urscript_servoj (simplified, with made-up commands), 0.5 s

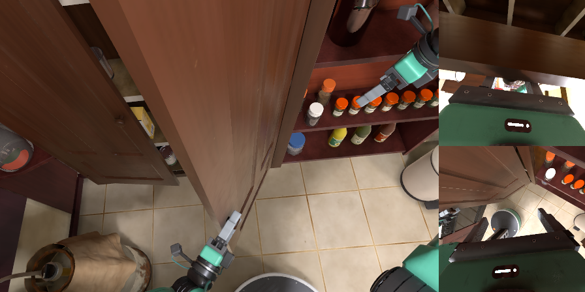R joints 152 89 -111 102 -67 109 -161, 424 -530 1288, 27 29 -92, 10 -96 -27, 110. L joints 107 23 -127 135 -43 -49 -136, 420 -108 1122, 34 -94 0, 0 0 100, 55. Torso joints 663. Camera 302 -36 1876, 37 -20 -91, -61 -79 -8
right: servoj([2.6603, 1.5523, -1.9439, 1.7777, -1.1665, 1.9004, -2.8127])
right: rq_move(0)
left: servoj([1.8720, 0.4007, -2.2079, 2.3508, -0.7436, -0.8528, -2.3683])
left: rq_move(128)
set_torso([0.663])

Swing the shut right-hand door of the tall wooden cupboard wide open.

right: servoj([2.6614, 1.5542, -1.9418, 1.7811, -1.1654, 1.9023, -2.8105])
left: servoj([1.8734, 0.4050, -2.2068, 2.3501, -0.7508, -0.8418, -2.3618])
